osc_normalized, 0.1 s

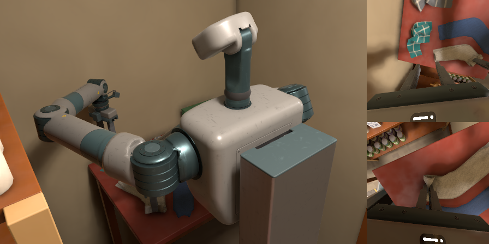R 425 108 22, 3 -2 -100, 86 -51 4, 8. L 730 144 211, 0 0 -100, -93 -37 0, 52. Base. Camera -480 497 980, 74 -45 -50, -56 -83 -7

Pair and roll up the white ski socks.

[0.017, -0.012, 0.035, 0.042, 0.054, -0.002, 0.93, 0.000, 0.000, 0.000, 0.000, 0.000, 0.000, 0.19, 0.000, 0.000, 0.000]
